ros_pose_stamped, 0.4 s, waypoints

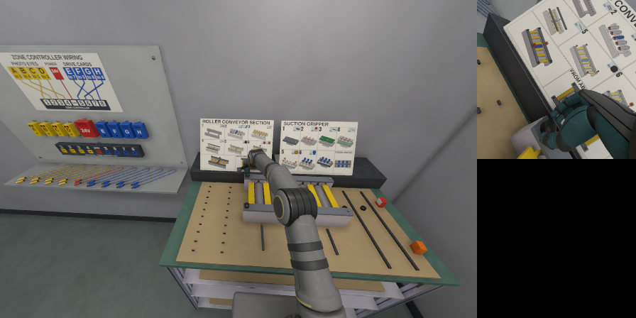R 680 157 127, 1 -2 -100, 96 27 1, 27, tips 14 19 104, 17 59 105, 3 59 105. Base. Camera 27 165 714, 80 5 -60, 6 -100 0
pose: {position: {x: 0.6801, y: 0.1570, z: 0.1266}, orientation: {x: 0.606, y: 0.796, z: -0.004, w: 0.010}}
gripper: {position: 0.0273}
thumb: {thumb_x: 0.0135, thumb_y: 0.0191, thumb_z: 0.1045}
index: {index_x: 0.0171, index_y: 0.0586, index_z: 0.1051}
middle: {middle_x: 0.0034, middle_y: 0.0593, middle_z: 0.1051}
base: {forward: 0.0000, left: 0.0000, turn_left: 0.000}

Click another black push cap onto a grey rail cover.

pose: {position: {x: 0.6790, y: 0.1577, z: 0.1565}, orientation: {x: 0.606, y: 0.795, z: -0.004, w: 0.010}}
gripper: {position: 0.0305}
thumb: {thumb_x: 0.0125, thumb_y: 0.0176, thumb_z: 0.1045}
index: {index_x: 0.0181, index_y: 0.0611, index_z: 0.1051}
middle: {middle_x: 0.0034, middle_y: 0.0611, middle_z: 0.1051}
